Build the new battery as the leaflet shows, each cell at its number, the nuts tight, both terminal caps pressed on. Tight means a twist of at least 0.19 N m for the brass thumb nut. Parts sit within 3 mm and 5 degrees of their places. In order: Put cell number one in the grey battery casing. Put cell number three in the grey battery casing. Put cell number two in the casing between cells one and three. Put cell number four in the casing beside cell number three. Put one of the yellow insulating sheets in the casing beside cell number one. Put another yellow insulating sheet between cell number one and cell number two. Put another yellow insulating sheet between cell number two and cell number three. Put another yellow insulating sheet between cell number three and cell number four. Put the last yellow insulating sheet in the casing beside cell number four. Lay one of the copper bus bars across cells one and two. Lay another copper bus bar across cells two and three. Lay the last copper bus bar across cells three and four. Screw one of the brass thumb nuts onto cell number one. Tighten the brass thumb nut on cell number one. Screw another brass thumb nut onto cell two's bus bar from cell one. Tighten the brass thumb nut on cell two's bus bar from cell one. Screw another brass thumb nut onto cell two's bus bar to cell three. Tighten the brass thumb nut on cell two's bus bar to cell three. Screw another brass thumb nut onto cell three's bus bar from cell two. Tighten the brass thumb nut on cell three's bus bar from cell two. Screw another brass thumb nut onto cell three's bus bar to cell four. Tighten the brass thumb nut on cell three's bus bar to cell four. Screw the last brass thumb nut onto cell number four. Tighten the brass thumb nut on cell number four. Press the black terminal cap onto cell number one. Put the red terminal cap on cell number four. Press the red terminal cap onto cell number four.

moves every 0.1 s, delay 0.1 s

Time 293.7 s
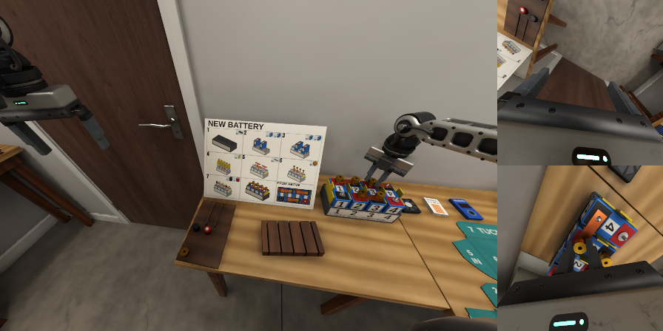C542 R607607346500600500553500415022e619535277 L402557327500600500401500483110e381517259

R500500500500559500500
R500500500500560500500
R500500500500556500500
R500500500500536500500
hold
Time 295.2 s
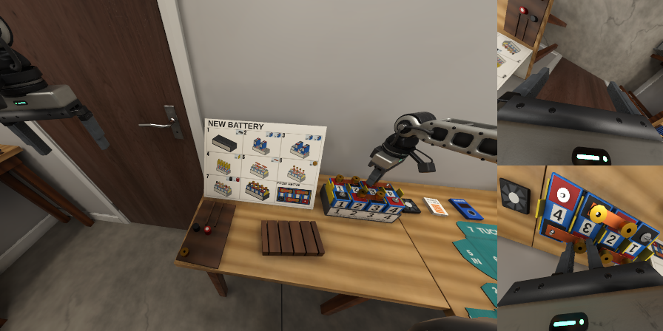C542 R607607346500600500413500451023e619535276 L402557327500600500401500483110e381517259

hold
hold
hold
hold
R500492500
R498483499500499500500
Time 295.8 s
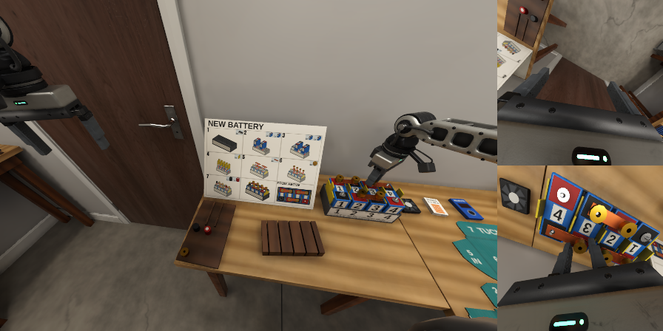C542 R607607346500600500413500451031e619535276 L402557327500600500401500483110e381517259

R488477496500494500500
R474476492500487500500
R457481487500478500500
R445488483499472500500
R439495481499469500500
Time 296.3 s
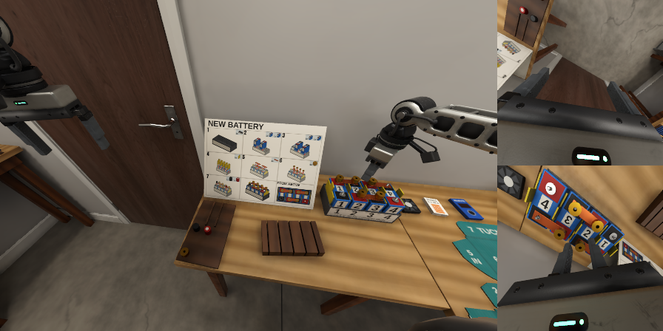C542 R593596341500600500427500432031e620533275 L402557327500600500401500483110e381517259

R438499480500468500500e493497514
R438502480500469500500
R438504480499469501500
R438506480499468501500
R438506480500468501500
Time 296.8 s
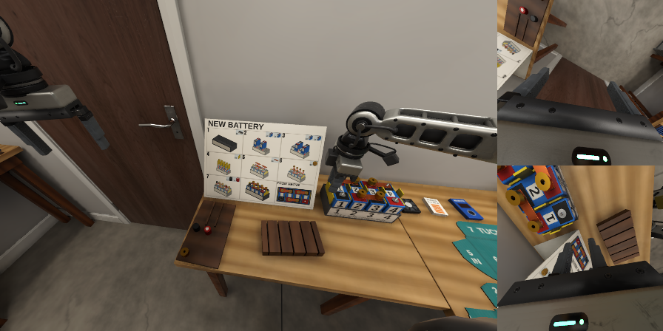C542 R560597331500600500477500403031e615533283 L402557327500600500401500483110e381517259

R438507480500469500500
R439509480500469500500e465502534
R439510481500469501500
R439509481500469501500
R439510480499469500500
